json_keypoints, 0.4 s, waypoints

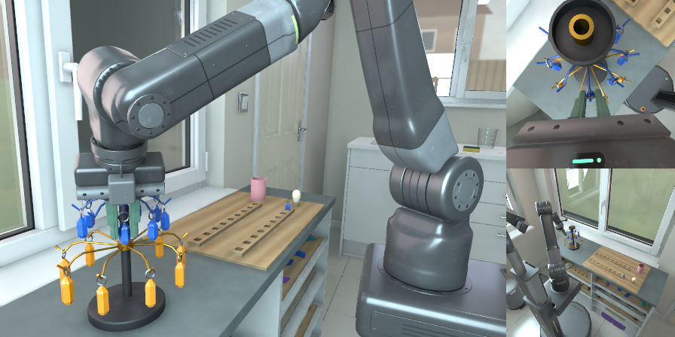R 507 310 182, 22 -26 -94, -75 -66 0, 16. Base. Camera 153 710 381, 34 -92 -19, -93 -36 3
{"arm": {"points": [480.4, 341.1, 295.3, 520.8, 322.0, 182.4, 493.5, 298.1, 182.5]}, "base": [0.0, 0.0, 0.000]}

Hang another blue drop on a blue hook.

{"arm": {"points": [484.3, 336.6, 287.7, 530.8, 322.8, 174.9, 491.5, 288.4, 175.0]}, "base": [0.0, 0.1, 0.000]}
